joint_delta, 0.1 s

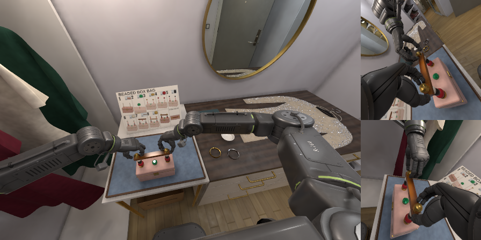R joints 75 40 -92 113 74 -45 26, 435 -3 1052, -21 15 -97, 59 81 0, 30, tips 12 18 104, 20 61 105, 6 61 106, -8 34 55, -18 33 50. L joints 64 60 -78 122 77 -50 -15, 431 132 1053, 8 3 -100, -30 95 1, 30, tips 13 -18 104, 20 -61 105, 6 -60 105, -8 -34 55, -18 -33 50. Torso joints 866. Base. Camera 134 -14 1539, 70 -12 -71, -17 -98 0

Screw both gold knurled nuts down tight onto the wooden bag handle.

R498474516416711470212499t500500500i500500500m500500500r500500500l500500500 L474503510560309472774499t500500500i500500500m500500500r500500500l501500499 B500500500
